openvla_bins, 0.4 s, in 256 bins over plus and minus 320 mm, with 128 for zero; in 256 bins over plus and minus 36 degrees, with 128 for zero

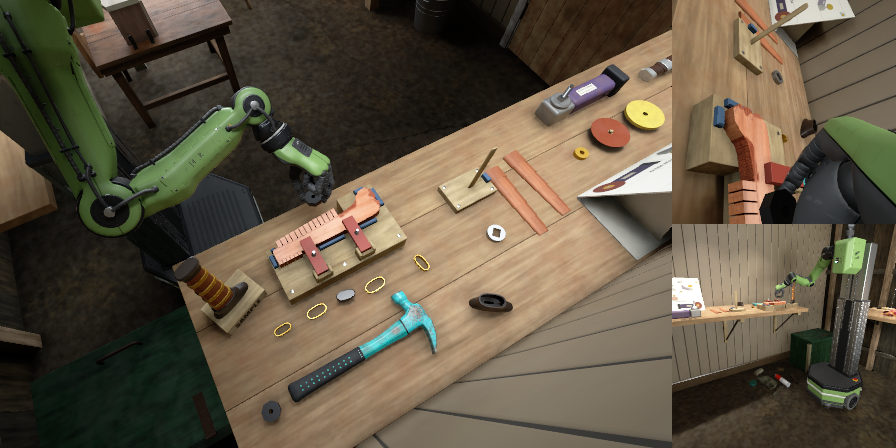R -48 -59 777, 1 78 62, 99 9 -12, 17, tips 15 25 124, 15 69 125, 6 45 63, -10 43 56. Base. Camera 1623, -1 -43 -90

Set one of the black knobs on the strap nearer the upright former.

155 140 116 148 168 204 6 128 128 128 128 128 128 128 128 128 128 128 128 128 128 128
